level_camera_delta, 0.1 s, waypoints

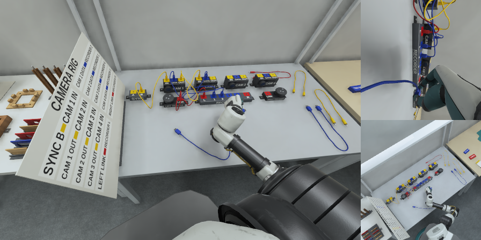R 292 552 477, 76 60 26, -33 0 94, 5, tips 15 32 124, 16 59 126, 7 45 63, -10 43 56, -22 42 51. Base. Head -29 50. Camera 1403, 2 80 60, 100 -2 0

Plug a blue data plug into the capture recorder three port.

R499499499500500501495t502514496i502487495m500500500r500500500l501499501 B500486500 E499500
